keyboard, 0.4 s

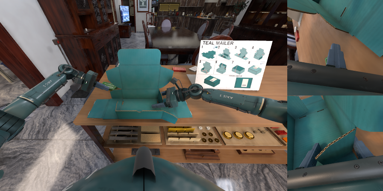R 66 386 388, -85 48 20, 21 -3 98, 75. L -221 352 456, 83 55 6, -52 81 -29, 0. Base. Head 0 42. Camera 1224, 0 67 75, 100 0 0

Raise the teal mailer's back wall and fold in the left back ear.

R> x1 L> d13 s4
